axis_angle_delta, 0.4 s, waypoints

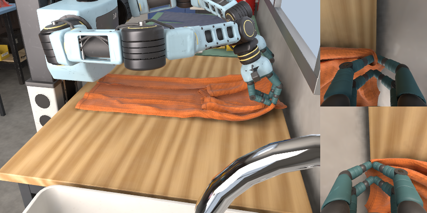R 637 -111 922, 49 0 -87, -87 0 -49, 0, tips 19 -10 129, 19 4 127, -19 5 127, -19 -5 127. L 639 111 922, 49 0 -87, 87 0 49, 0, tips 18 10 129, 19 -6 128, -19 -5 127, -19 5 127. Base. Camera 498 -976 1335, -19 86 -47, 98 21 -1

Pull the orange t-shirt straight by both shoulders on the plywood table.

right position: 1.9 0.0 -3.6; rotation: -0.02 1.00 -0.01 6.0; thumb: 0.0 2.2 -1.2; index: 0.0 -2.7 -1.9; middle: 0.0 -2.7 -2.0; ring: 0.0 2.8 -2.0
left position: 1.9 0.1 -3.6; rotation: -0.06 1.00 0.00 5.9; gripper: 0.0; thumb: 0.0 -2.2 -1.2; index: 0.0 2.9 -2.0; middle: 0.0 2.7 -1.9; ring: 0.0 -2.7 -1.9
base: 0.0 0.0 0.0
